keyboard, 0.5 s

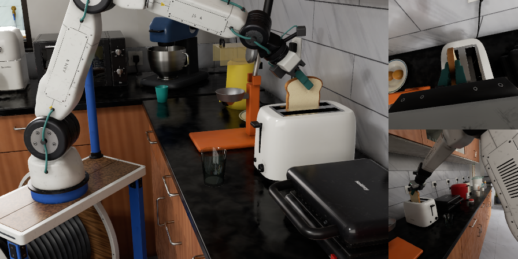R 310 305 1269, 68 71 18, 25 0 -97, 11. Camera 560, -1 32 95, 100 2 0

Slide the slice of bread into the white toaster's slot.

> f34 w1 q1 z18
